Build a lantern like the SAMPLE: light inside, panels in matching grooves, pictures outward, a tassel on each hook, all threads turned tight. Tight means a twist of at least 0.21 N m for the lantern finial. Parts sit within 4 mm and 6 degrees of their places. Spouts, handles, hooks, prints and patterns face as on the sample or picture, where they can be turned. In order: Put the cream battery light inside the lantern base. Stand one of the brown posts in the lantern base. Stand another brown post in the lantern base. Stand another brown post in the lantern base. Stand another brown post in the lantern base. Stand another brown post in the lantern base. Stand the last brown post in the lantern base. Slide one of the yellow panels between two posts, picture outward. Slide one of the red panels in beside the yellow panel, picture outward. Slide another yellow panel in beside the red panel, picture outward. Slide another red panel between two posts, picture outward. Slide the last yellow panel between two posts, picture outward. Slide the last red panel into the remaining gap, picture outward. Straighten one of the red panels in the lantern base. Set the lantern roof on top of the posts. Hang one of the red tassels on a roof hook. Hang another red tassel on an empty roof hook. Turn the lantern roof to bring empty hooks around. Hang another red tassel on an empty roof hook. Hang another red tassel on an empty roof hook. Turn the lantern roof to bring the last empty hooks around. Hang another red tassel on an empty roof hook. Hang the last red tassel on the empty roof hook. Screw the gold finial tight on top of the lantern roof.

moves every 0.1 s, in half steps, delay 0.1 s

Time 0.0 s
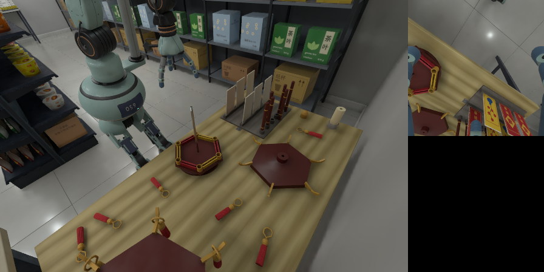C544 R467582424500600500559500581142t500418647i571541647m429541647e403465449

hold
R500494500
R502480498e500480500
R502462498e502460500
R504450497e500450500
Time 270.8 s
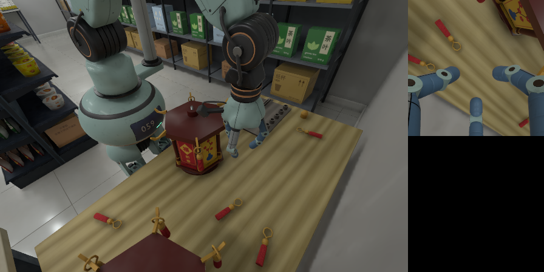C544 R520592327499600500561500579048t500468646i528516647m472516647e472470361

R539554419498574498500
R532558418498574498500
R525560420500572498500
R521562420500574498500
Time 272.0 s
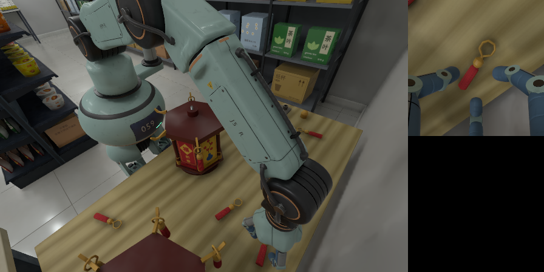C544 R530629285500600501588501453048t500468646i528516647m472516647e483515335

hold
hold
R495514491t500504501i495497500m505497500
R491526479
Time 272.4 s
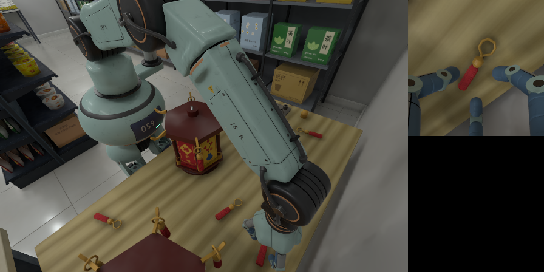C544 R530629284500600500588500453048t500468646i528516647m472516647e483515335

R493532481t500504500i495497500
R496532488i497498499m502499499
R497532496t500507498i492495497m507496497
R500528498t500503499i496497498m504498498
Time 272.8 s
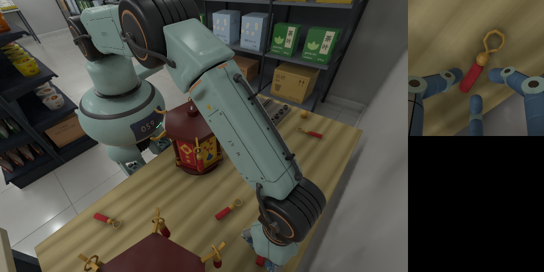C544 R529636281500600500588500453037t500473646i522513647m477513646e482522333

R500516500t500507498i491495497m509495497
Rt500499501i503502502m498501502
R500500500t500498501
hold
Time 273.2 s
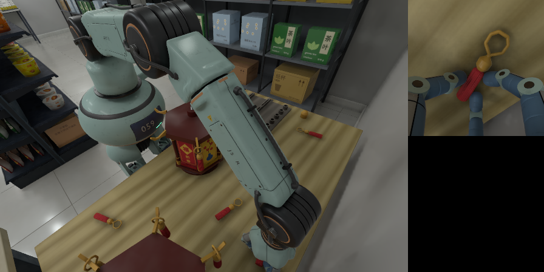C544 R529639281500600500588500453026t500477646i517510645m482510645e482524332

Rt500504501i497498501m503498501
Rt500504500
Rt500505500
Rt500505500i495497500m505497500
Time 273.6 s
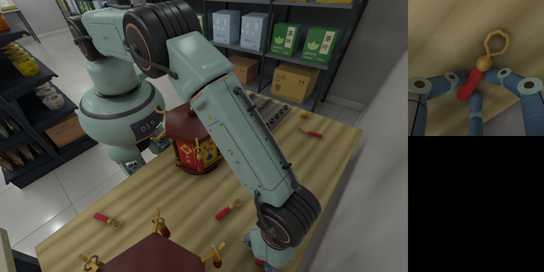C544 R529639281500600500588500453025t500479647i517510647m483510647e482524332

Rt500503500i495497500m505497500
Rt500500499i498499499m505497499
Rt500499499m506496499
Rm507496499
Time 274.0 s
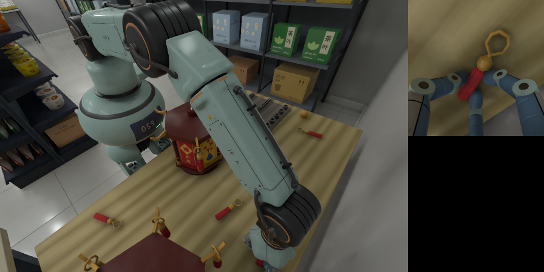C544 R529639281500600500588500453021t500479647i515509647m485509648e482524332

hold
Rm507496499
Rm507495498
Rm508495498
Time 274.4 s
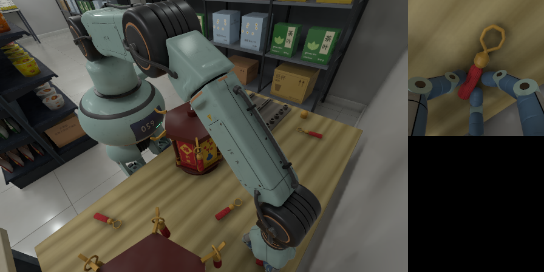C544 R529639281500600500588500453020t500477647i515509646m488508648e482524333

Rm508495498
Rm504497498
Rt500507497i494497497m509494494
Rt500511496i489494495m513491491
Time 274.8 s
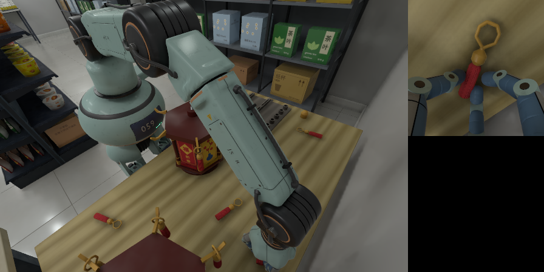C544 R529639281500600500588500453019t500476647i514509646m490507649e482524333

R500498502t500513494i487492493m516489489
R502476498500500498500
R501448494t500512495i494496496
R500420484497500496500
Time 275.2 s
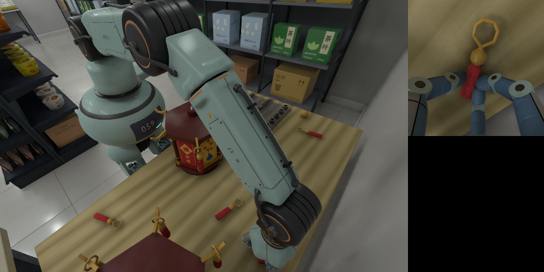C544 R529635280501600500588499453011t500478646i507505643m494508646e482519333

R500398472495500493500
R497388466495500491500
R493386467495502491500
R489386469495502493500
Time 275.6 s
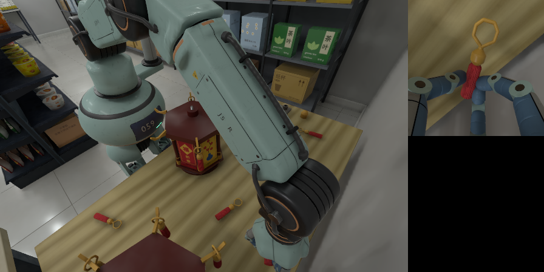C544 R529613274506600496588492453011t500478646i507505643m494508646e476503334

R480388473495502493500
R462394477497502492500
R443402484503500493500i495497497m512488491
R419426496509502495500
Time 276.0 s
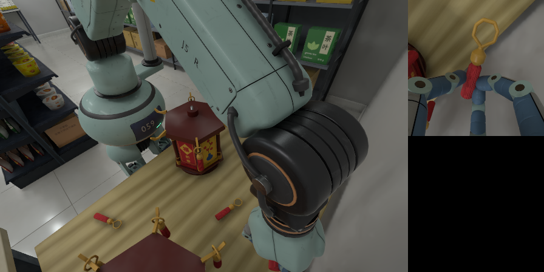C544 R522589269512599493587486452011t500478646i507505643m494508646e467487337

R400450507516502498500
R390476520524502498500
R389496530528502496500
R390502538529504494500
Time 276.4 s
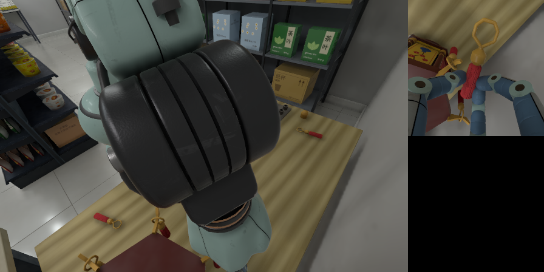C544 R501580272516599506586490449011t500478646i507505643m494508646e454477337

R392502546531504491500m511487491
R397498556532504487500
R398490564532506483500
R405488569531506477500
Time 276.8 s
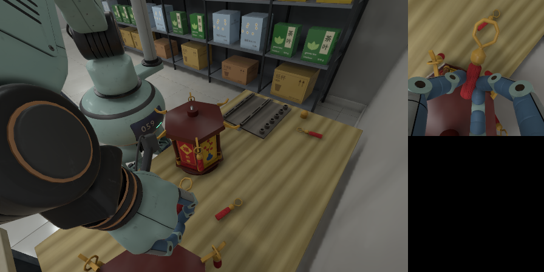C544 R477579284525593527583494445011t500478646i507505643m494507646e441471336

R410490574532508473500
R417506581534510471500
R426526586536512468500
R436546588538512468500
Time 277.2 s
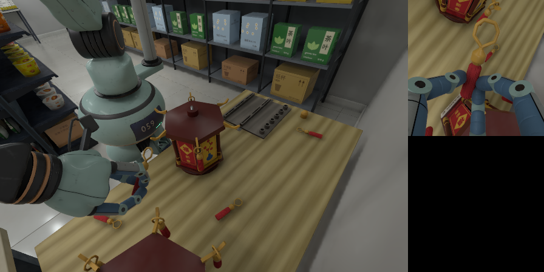C544 R459578302546577545577491437011t500478646i507505643m494507646e427470334

R448560585538512470500
R458572587540512472500
R466572586538512472500
R476562582535512475500
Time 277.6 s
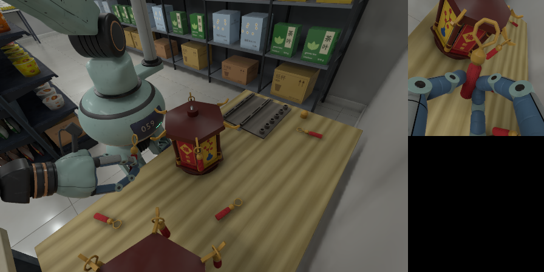C544 R449591321566548558568494427011t500478646i507505643m494507646e414486322

R485552577531514477500
R498538557520510485500
R507528535509504493500
R509516517504500497500
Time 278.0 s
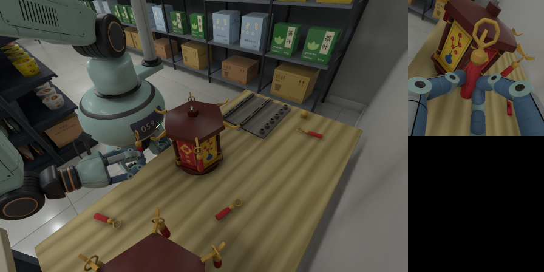C544 R447600336577526559561499421011t500478646i507505643m494507646e408500315

R505506505i496496497m511486491
hold
hold
R502504500507500509500
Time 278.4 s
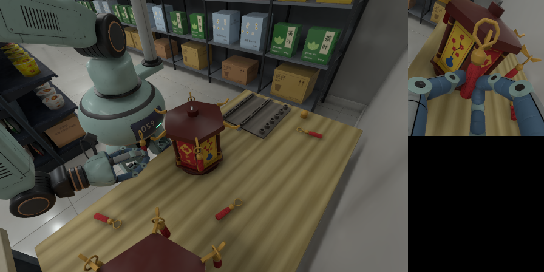C544 R448602337577525559561499421011t500478647i507504643m494507646e408501314

R504510501515498518500
R504512501520496523500
R504514501520496523500
R509516505514496516500
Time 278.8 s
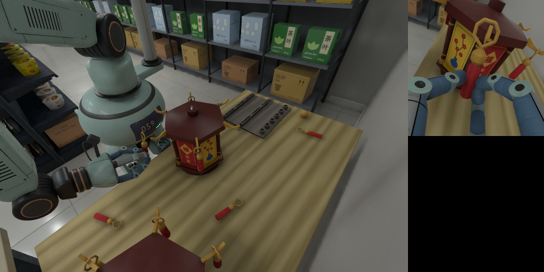C544 R448604337572528564562516423011t500478647i507504643m494507646e412502314

R511516508510498511500
R514516510
R516516512500500502500
R514514510
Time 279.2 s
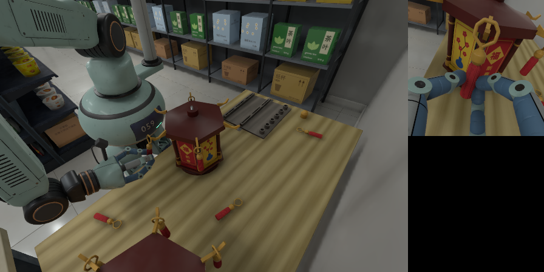C544 R451608339569529566561525425011t500478647i507504643m494507646e415504312

R511514508
R509512509
R509510507
Rt500513494i496497498
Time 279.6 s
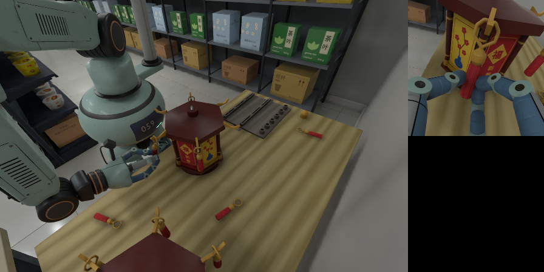C544 R453610341569529566561525425011t500478647i507504643m494507646e417507312

hold
hold
R498498500498512498500
R496498501495522497500
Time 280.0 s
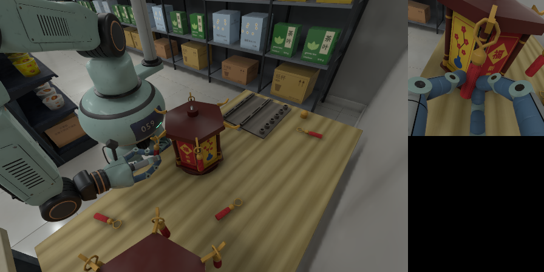C544 R454611341570529565561525424011t500478646i507504643m494507646e416506312

R494498501493526495500
R496498501493522495500
R500500500495514497500
R500502500
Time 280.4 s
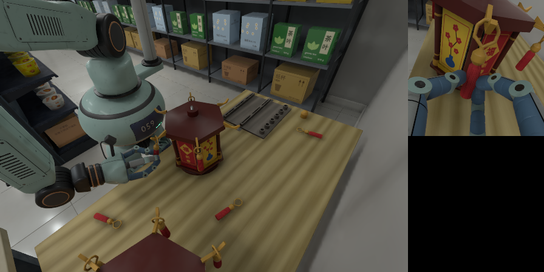C544 R453610341581529551547519414011t500478646i507504643m494507646e409506312

hold
hold
hold
R502498502502492502500
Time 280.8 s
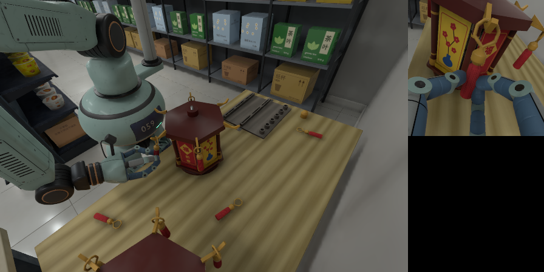C544 R453611341582529550546519413011t500478646i507504643m494507646e409506312

R502498502505486503500
R502500500503490504500
R500502500
R500502502500498500500
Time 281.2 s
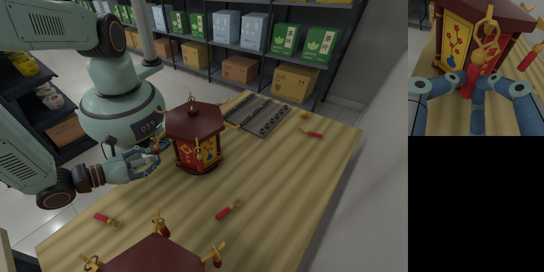C544 R454611341578530556552521417011t500478646i507504643m494507646e412506312

hold
R500500500
hold
Rt500510497i498498499m509491494
Rt500503499i499499500m503496498
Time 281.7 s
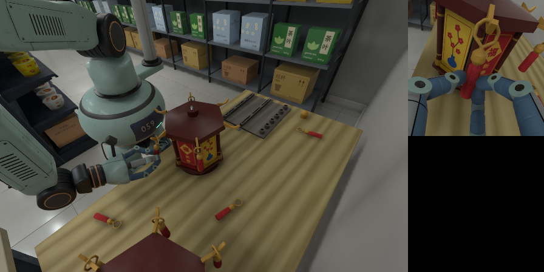C544 R454611341577529556552521417011t500478646i507504643m494507646e412506312

Rt500499500i501501500m499500500
Rt500497500i503502500m497501500
Rt500496500i505503500m496502500
Rt500494499i511506501m485506499
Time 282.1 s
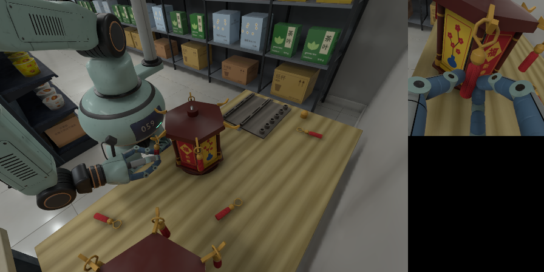C544 R454611341577529556552521417015t500475647i509506643m492508647e412506312

Ri510506503m486505500
Rt500499500i509505503m489503500
R497500496t500504500
R482496487500500502500m499500500
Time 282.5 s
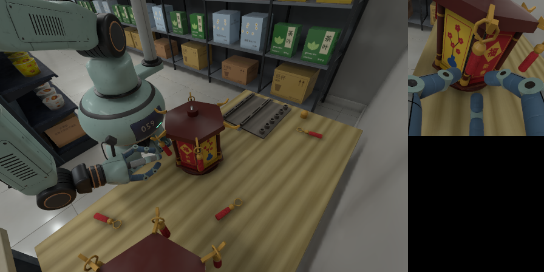C544 R454611341577529556552521417035t500471646i519512646m479513646e412506312

R464494477501500506500
R456506478501500520500i501500500
R458524486501500536500
R458540490500502555500
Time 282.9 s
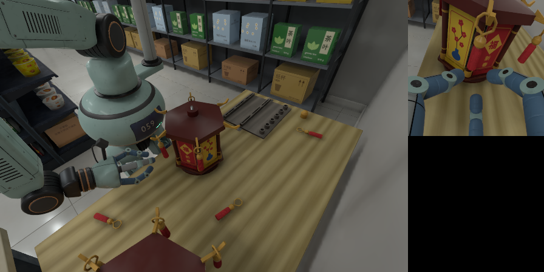C544 R446612337574537557550527418034t500475646i521512646m478513646e408502314

R456550488498506567500
R448552479492512572500
R441546470488516570500
R439536458482522567500
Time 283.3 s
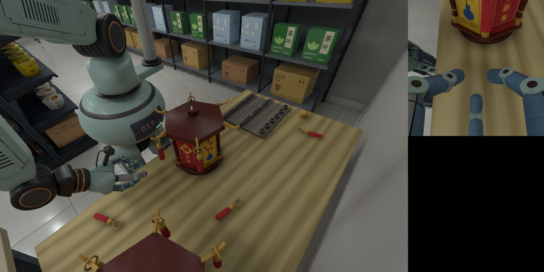C544 R435623333551570550526543414034t500475646i521512646m478513646e411493318

R438526447475526566500
R440514434469528561500
R443502426463530554500
R450492424460530544500
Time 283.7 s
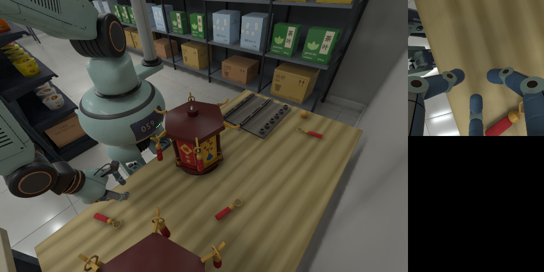C544 R420629320520595526489529405034t500475646i521512646m478513646e416484323

R460488433465526534500
R475496451473518522500
R488506475483510511500
R494508489
